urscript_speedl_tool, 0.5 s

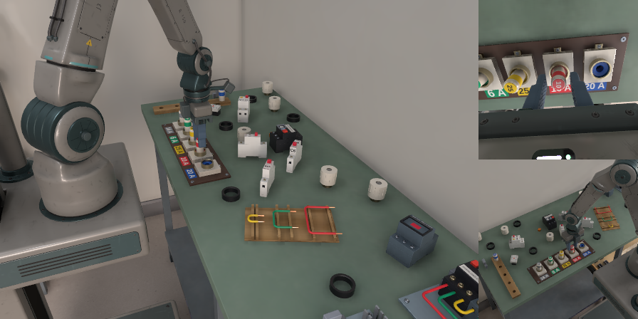R -111 512 949, 0 100 0, 36 0 -93, 34. Base. Camera 1378, 0 52 85, 100 0 0

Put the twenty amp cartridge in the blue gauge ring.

speedl(in_tool([0.069, -0.135, -0.083, 0.01, 0.04, -0.11]), a=5)
rq_move(167)
set_base([0.000, 0.000, 0.000])
